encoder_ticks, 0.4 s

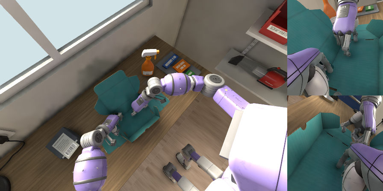R joints 105 21 -78 80 91 -60 -33, 546 52 810, 1 0 -100, 8 100 0, 41, tips 15 9 117, 15 85 118, 6 43 74, -10 40 66. L joints 108 58 -82 89 110 -55 -24, 545 197 828, -20 -17 -97, -65 76 0, 30, tips 16 -16 107, 16 -78 107, 6 -44 74, -10 -40 66. Torso joints 327. Base. Camera 359 191 1577, 30 -27 -92, -64 -77 1
3242,2287,1161,2957,3087,1364,1670,41,15,9,117,15,85,118,6,43,74,-10,40,66,3272,2707,1110,3061,3302,1428,1780,30,16,-16,107,16,-78,107,6,-44,74,-10,-40,66,327,0,0,2048

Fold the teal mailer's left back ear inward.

3232,2281,1154,2944,3083,1368,1663,41,16,11,118,14,89,119,6,43,74,-10,40,66,3305,2720,1136,3069,3311,1376,1795,30,16,-15,107,16,-78,107,6,-44,74,-10,-40,66,327,0,0,2048
